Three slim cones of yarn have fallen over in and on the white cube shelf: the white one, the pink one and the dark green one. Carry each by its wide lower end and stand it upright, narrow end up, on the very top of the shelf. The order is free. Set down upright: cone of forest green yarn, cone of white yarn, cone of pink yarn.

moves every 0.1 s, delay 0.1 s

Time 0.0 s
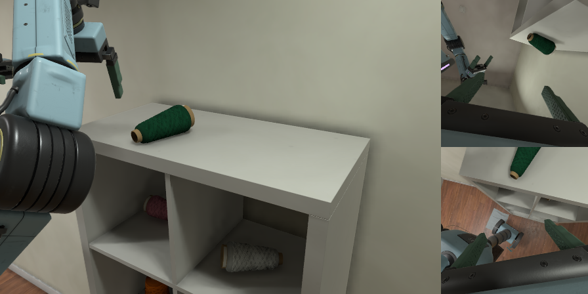C522 R437539413500590543600502495110e451541337 L375543479593511465535505594110e274591511

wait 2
L509501502499498503500
L523503504497496508500
L536504506496493511500
L544504506495491513500
L546504503495489514500
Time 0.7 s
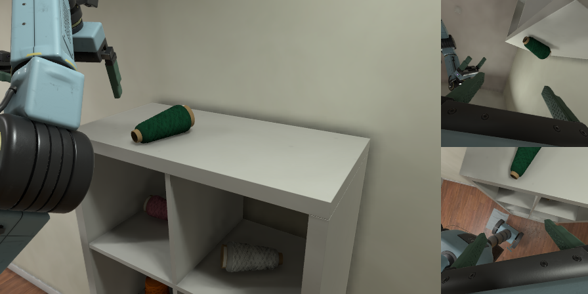C522 R437539413500590543600502495110e451541337 L383544480593519470529511595110e286588516

L545504500496488514500
L544504499496487513500
L544505499496487513500
L544506498496486512500
L543506497497486512500
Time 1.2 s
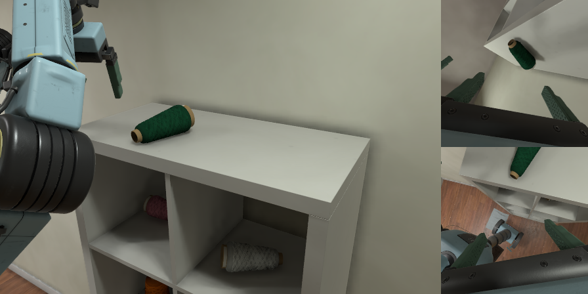C522 R437539413500590543600502495110e451541337 L408547481590541487503524597110e313574519

L541508496497486512500
L540509496497485511500
L540511497498485510500
L540512497498485510500
L540515497498485510500
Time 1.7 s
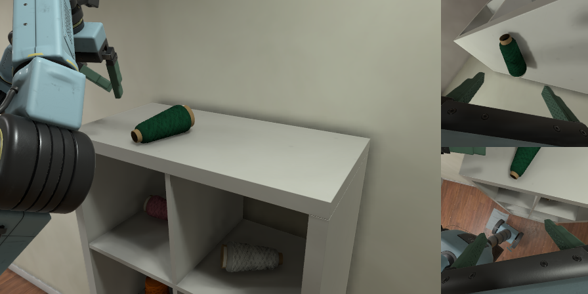C522 R437539413500590543600502495110e451541337 L431551479580560508471526592110e337560510

L539517497499484510500
L537519499499485509500
L534520501499487508500
L530521504499489507500
L525520506499491505500
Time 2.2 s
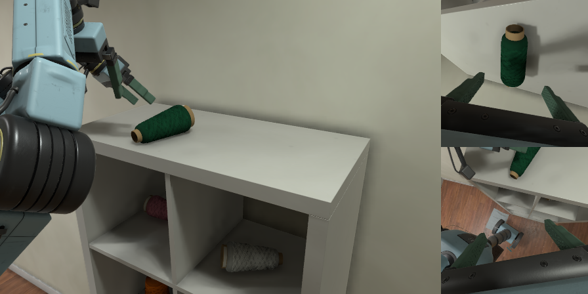C522 R437539413500590543600502495110e451541337 L452561478562574526443521579110e359554495

L516515504499495503500
L507507502
hold
L499499500
L499499500500500500500
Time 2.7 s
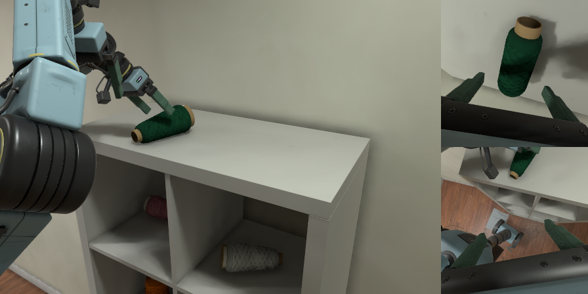C522 R437539413500590543600502495110e451541337 L459567480556577530435518574110e366556489

hold
hold
L509510505500499501500
L518520510499498503500
L521524512498498503500
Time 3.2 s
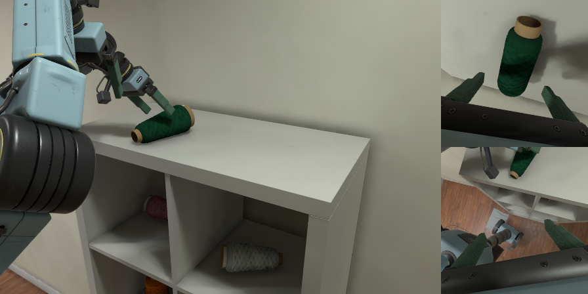C522 R437539413500590543600502495110e451541337 L460568481555578530434518573110e367556488

L519522512499499502500
L515518510499500501500
L510513507499500501500
L505507504
hold
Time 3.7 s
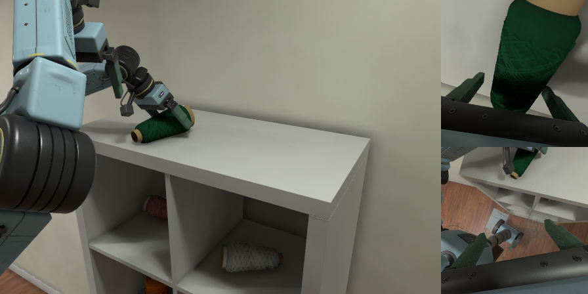C522 R437539413500590543600502495110e451541337 L469579486551581529432517571110e374562485

hold
L500499500500500500496
hold
L500500500500500500496
hold
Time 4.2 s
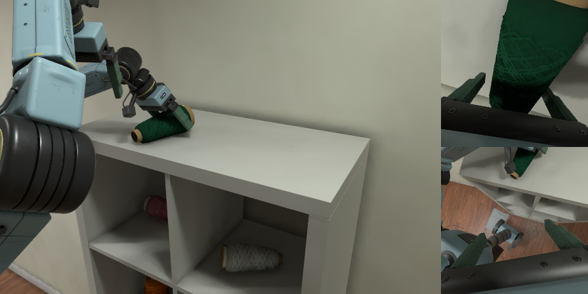C522 R437539413500590543600502495110e451541337 L470580487551581529432517572106e374562485

L500500500500500500496
hold
L500500500500500500496
hold
L500500500500500500496
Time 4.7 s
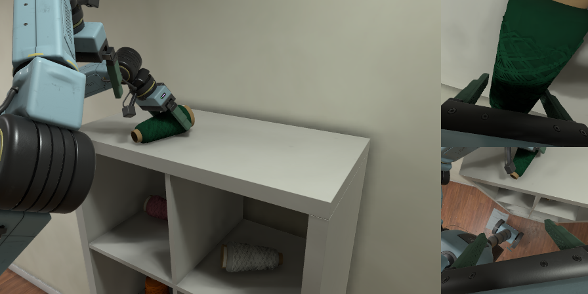C522 R437539413500590543600502495110e451541337 L470580487551581529432517572094e374562485

hold
L500500500500500500496
hold
L500500500500500500496
hold
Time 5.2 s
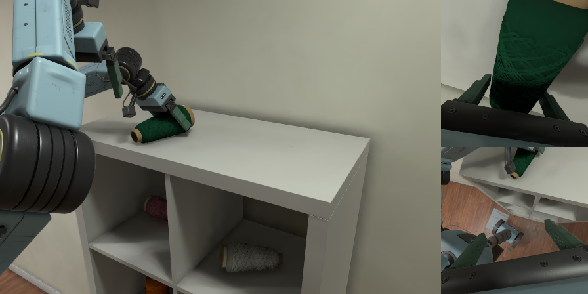C522 R437539413500590543600502495110e451541337 L470580487551581529432517572086e374562485

L500500500500500500496
hold
L500500500500500500496
hold
L500500500500500500496
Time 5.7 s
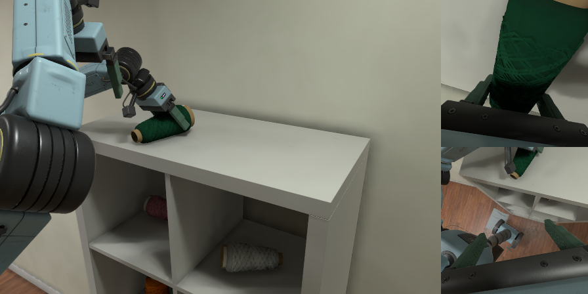C522 R437539413500590543600502495110e451541337 L470580487551581529432517572075e374562485

hold
L500498500500500500496
L499487499498499499500
L498476499497498499500
L498482499
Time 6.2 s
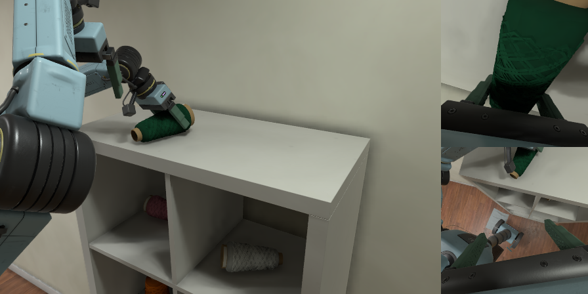C522 R437539413500590543600502495110e451541337 L470577487551581529432518571074e374562484

L499493499
hold
hold
hold
hold
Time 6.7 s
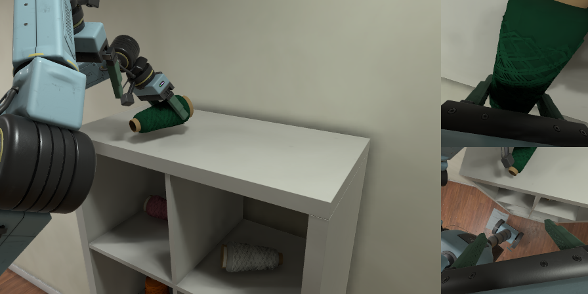C522 R437539413500590543600502495110e451541337 L469573486551581528431519570074e374559482

hold
L496498498494498500500
L491496497489495500500
L488495497485493500500
L486495495484493501500
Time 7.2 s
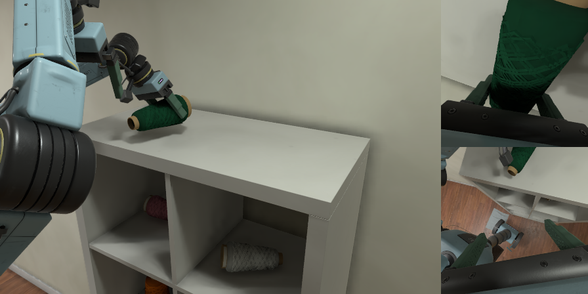C522 R437539413500590543600502495110e451541337 L468572486550583523429525565074e374559483

L486495495483493501500
L487495494483493501500
L487495495482493501500
L487495495482492502500
L488495495483492502500
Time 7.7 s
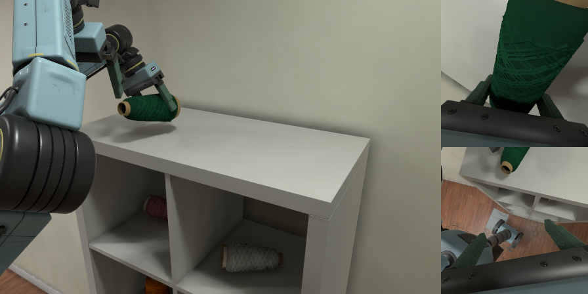C522 R437539413500590543600502495110e451541337 L460569483547588502421542544074e370559487

L489496495483493502500
L489496495483493502500
L490496496483493502500
L490496497483493503500
L490496497483493503500
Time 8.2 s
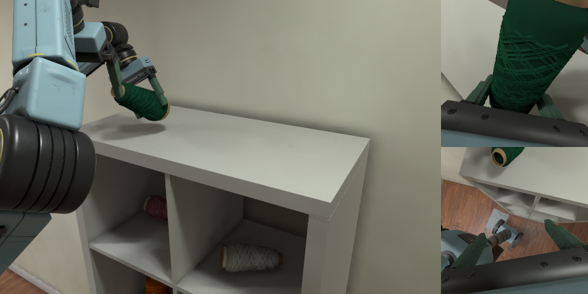C522 R437539413500590543600502495110e451541337 L454567480546587480414549517074e368561492

L491496497482493503500
L492497497482494504500
L492497497483494504500
L493497498483494505500
L493496498483494505500
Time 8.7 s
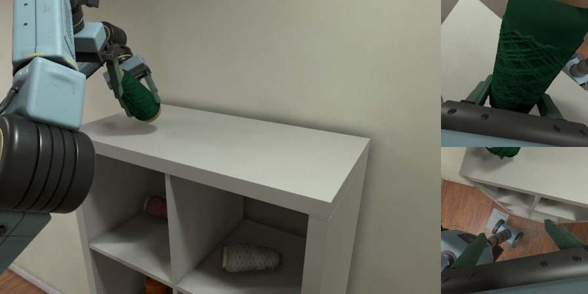C522 R437539413500590543600502495110e451541337 L449565479544580458411544490074e365565496

L493497499483494505500
L493497499483494505500
L494498500483495506500
L495499501483495506500
L496501501483495506500
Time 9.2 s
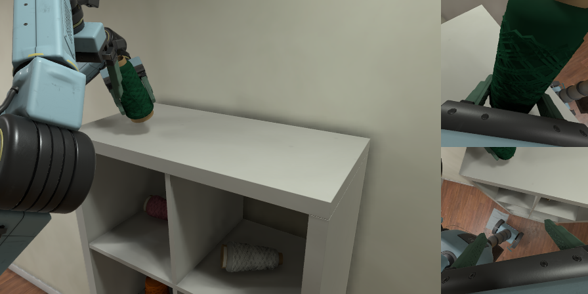C522 R437539413500590543600502495110e451541337 L446563478542567439410528468074e363570501

L496503501484496506500
L497505502484496506500
L498509501486496506500
L498514501489497505500
L499517501493499503500
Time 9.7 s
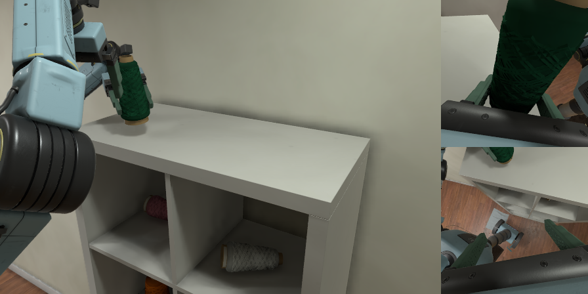C522 R437539413500590543600502495110e451541337 L444566479541552425411506455074e361579506

L500518501497500501500
L501511500499500500500
L500504499
hold
L500500500
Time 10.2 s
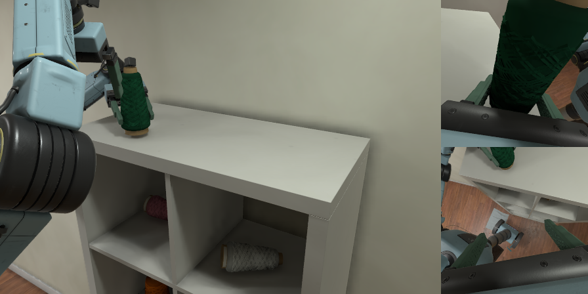C522 R437539413500590543600502495110e451541337 L444572479541547422411500453074e359586508

hold
L500502501
L500505500
L500506500
L500505500
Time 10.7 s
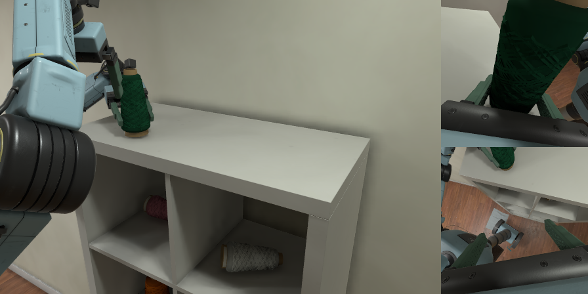C522 R437539413500590543600502495110e451541337 L444574479541548422411500454074e359587509

L500505500
L500506500
L500500500
hold
hold
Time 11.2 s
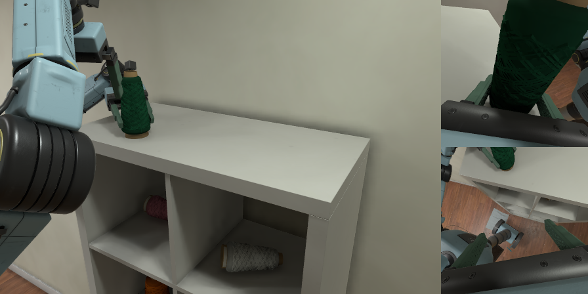C522 R437539413500590543600502495110e451541337 L444575479541548422411500454074e359587509

hold
hold
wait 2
L500500500500500500536
hold
hold
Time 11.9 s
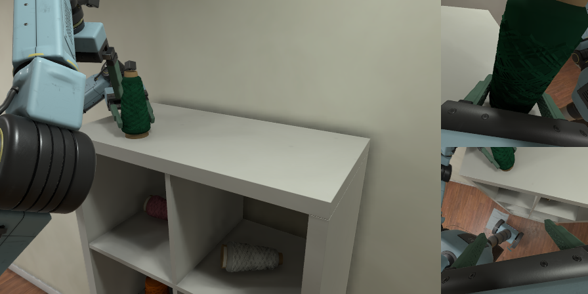C522 R437539413500590543600502495110e451541337 L444575479541548422411500454084e359587509

hold
hold
hold
L499498503
L494493511500499500500
L489487520
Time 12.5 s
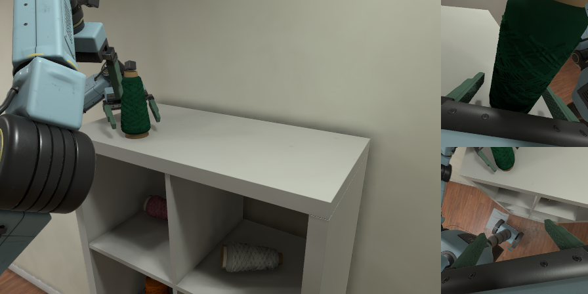C522 R437539413500590543600502495110e451541337 L443574479541548422411500454110e359587509

L485483528
L483481531
L483483529500499499500
L484486524500499498500
L485487522
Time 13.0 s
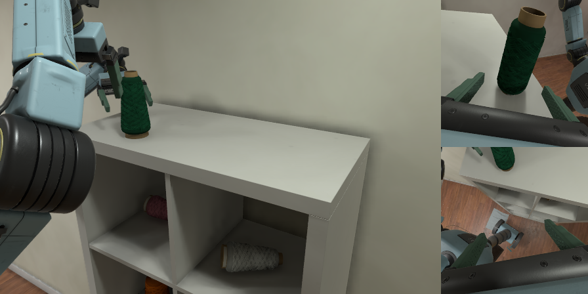C522 R437539413500590543600502495110e451541337 L436566493542547423412501452110e355580510

L487489520499500499500
L492494512
hold
hold
hold
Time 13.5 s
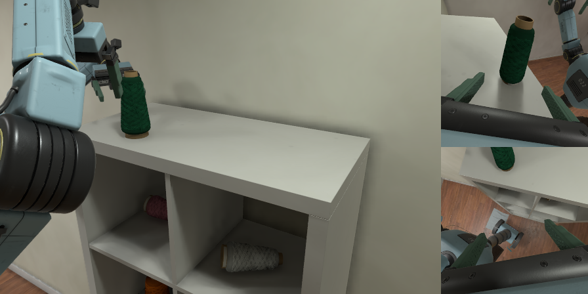C522 R437539413500590543600502495110e451541337 L430562502544546422412502452110e354577510

hold
R502511506503499505500
R504523511506499511500
R506531513508499515500
R506533514509499516500
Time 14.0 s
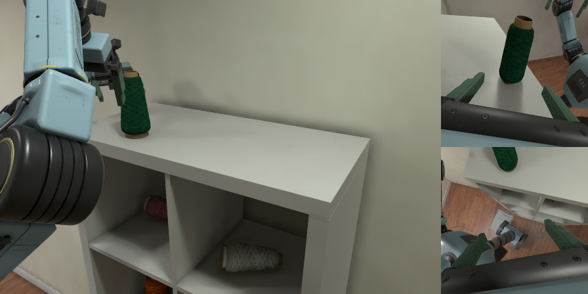C522 R437544416493588546599510496110e454545335 L430562501544546422412502452110e354577510

R505534514509498517500
R503534514508498517500
R503534513508499517500e512531485
R504534513509500517500
R503534511509500517500
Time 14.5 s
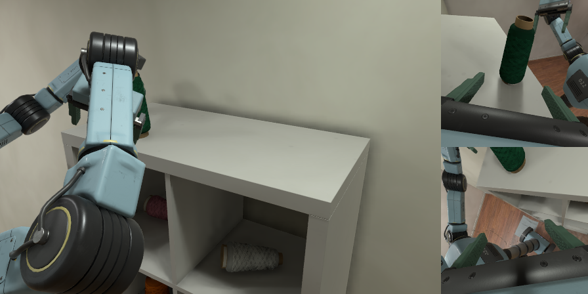C522 R440563423465573559591541502110e464563328 L430562501544546422412502452110e354577510

R502535510508500517500
R501535511508501516500
R500535511508502516500
R499535510508502517500
R498535509507502517500
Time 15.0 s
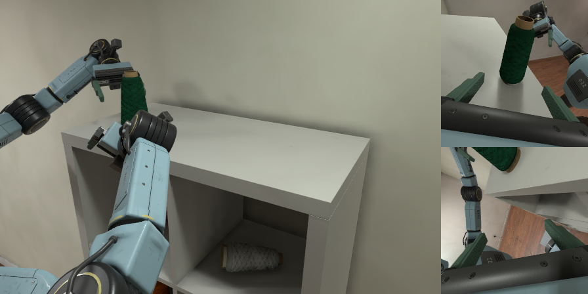C522 R441582430447548569574567510110e467580321 L430562501544546422412502452110e354577510

R497536509507503517500
R496536510507505517500
R496536511506506517500
R495536512505506517500
R493536514503507517500e503520505
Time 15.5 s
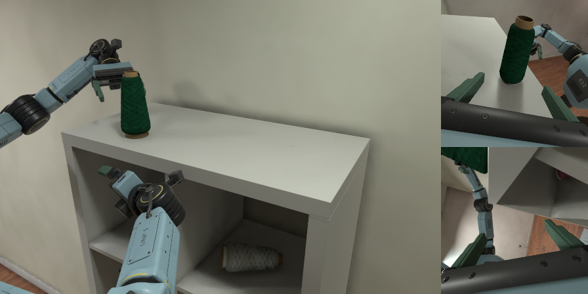C522 R439601435441520578549586516110e468595317 L430562501544546422412502452110e354577510

R492536515502508516500
R491536517501509516500
R491536518500509516500
R490535520498510515500
R490533523497511515500
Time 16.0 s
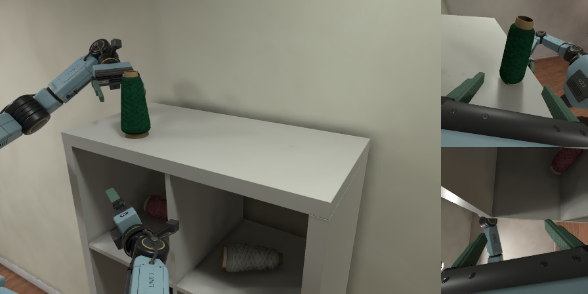C522 R435620444450499587522597514110e469610322 L430562501544546422412502452110e354577510

R490531526496511515500
R491530527494512514500
R492528529493512513500
R493525531493512513500
R495522533492513513500
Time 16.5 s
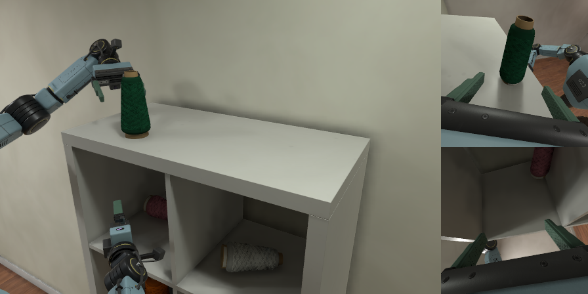C522 R430637458470497595497600503110e462638333 L430562501544546422412502452110e354577510

R497519535491513512500
R499517535490512512500
R500515535489511511500
R502513535488511511500
R503511535488510511500
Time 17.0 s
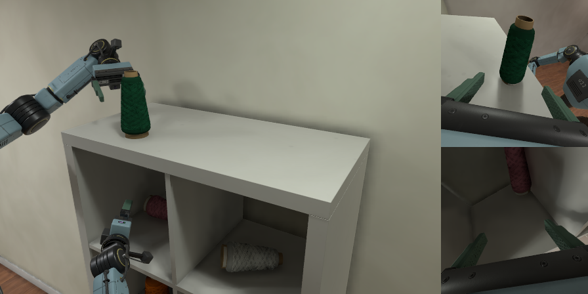C522 R428647477491510599473596488110e448659351 L430562501544546422412502452110e354577510

R503509533488509511500
R505507532487509511500
R506507531487508512500
R507506530487506512500
R508504528486505512500
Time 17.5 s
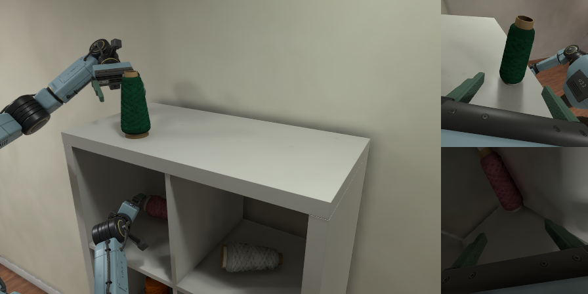C522 R430652496503532595451583473110e442660374 L430562501544546422412502452110e354577510

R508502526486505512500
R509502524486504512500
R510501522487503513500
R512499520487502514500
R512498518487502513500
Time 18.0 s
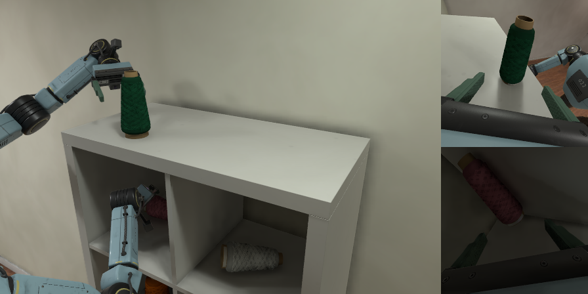C522 R435653510500556583431560459110e442649394 L430562501544546422412502452110e354577510

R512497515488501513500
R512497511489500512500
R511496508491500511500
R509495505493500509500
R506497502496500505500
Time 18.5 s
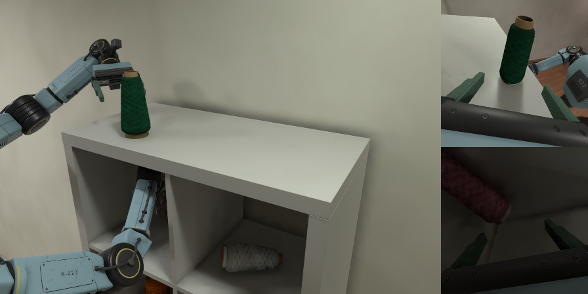C522 R441652518485571569420532450110e441634408 L430562501544546422412502452110e354577510

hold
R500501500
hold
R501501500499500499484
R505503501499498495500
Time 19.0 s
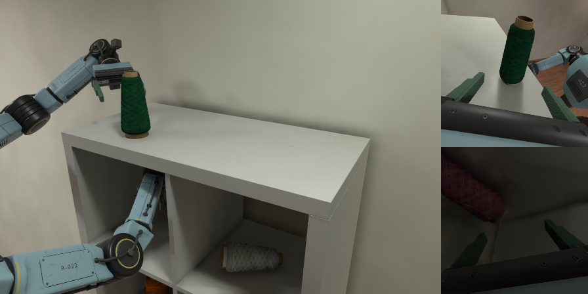C522 R443651518482573566418527449110e441631410 L430562501544546422412502452110e354577510

R510505502499496490500
R513506502498495486500
R515507502498494484500
R516508503498494484500
R516508503498494484500
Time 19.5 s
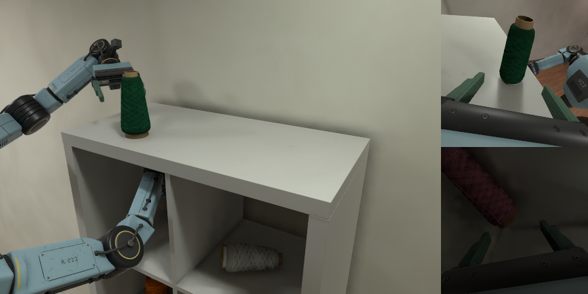C522 R449654519494578562431542441094e441628412 L430562501544546422412502452110e354577510

R515507502498494484500
R516507502498494484500
R515507502498494485500
R513506503498495486500
R511505502499496488500
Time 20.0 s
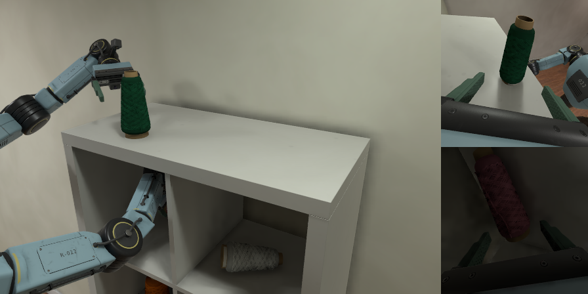C522 R457658521510580560453557433094e441624414 L430562501544546422412502452110e354577510

R509504502499496491500
R505502501499498495500
R501500500
hold
hold
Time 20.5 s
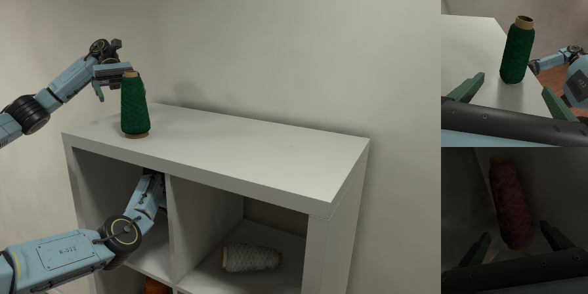C522 R461660521517579559462561430094e440623415 L430562501544546422412502452110e354577510

hold
R501507505
R502513509
R502513510
R502510508
R501506505
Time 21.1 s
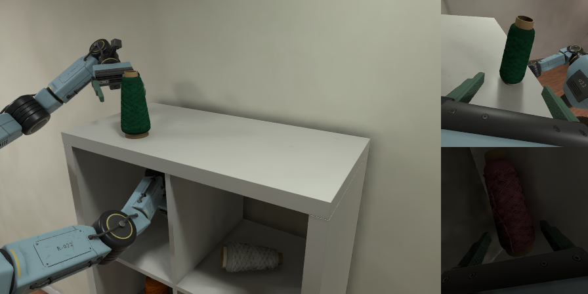C522 R461664524517579559462561430094e436621419 L430562501544546422412502452110e354577510

R501503502
hold
R500501500
R500501500500500500497
R500500500500500500496
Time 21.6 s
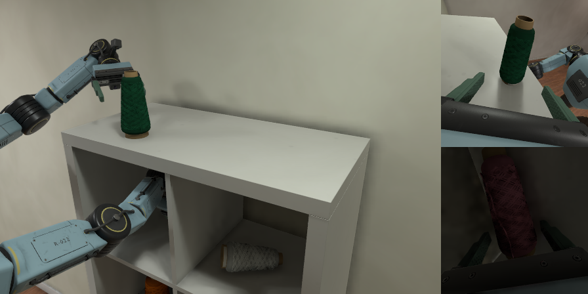C522 R462666526517579559462561430094e433619421 L430562501544546422412502452110e354577510

hold
R500500500500500500497
hold
R500500500500500500497
hold
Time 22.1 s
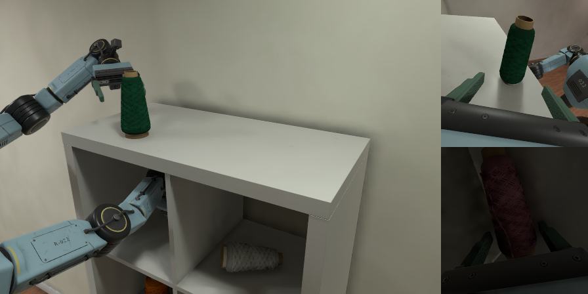C522 R462666526517579559462561430087e433619421 L430562501544546422412502452110e354577510

R500500500500500500497
hold
R500500500500500500497
hold
R500500500500500500497
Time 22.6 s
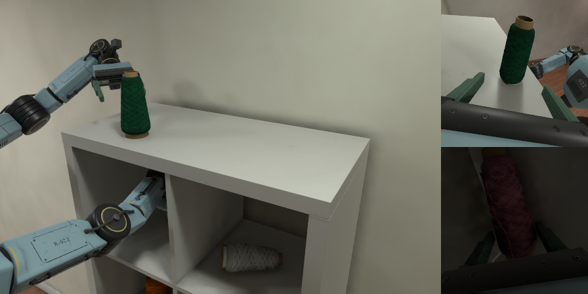C522 R462666526517579559462561430078e433619421 L430562501544546422412502452110e354577510

hold
R500500500500500500497
hold
R500500500500500500497
hold
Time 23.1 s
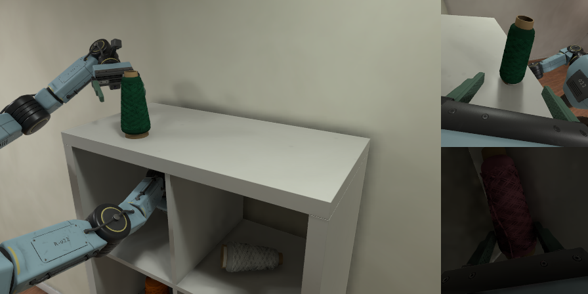C522 R462666526517579559462561430072e433619421 L430562501544546422412502452110e354577510

hold
R499500499
R497499495497500501500
R494498490494500503500
R488497483490499505500
R484497477487498506500
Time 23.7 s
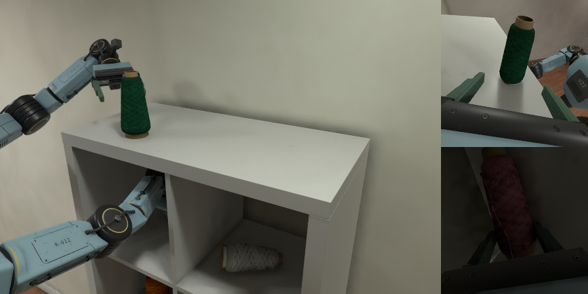C522 R460665524515582556461557428071e434620420 L430562501544546422412502452110e354577510

R482498474485498507500
R482499473485498507500
R482499474485498507500
R482499474485498507500
R484499477487498506500
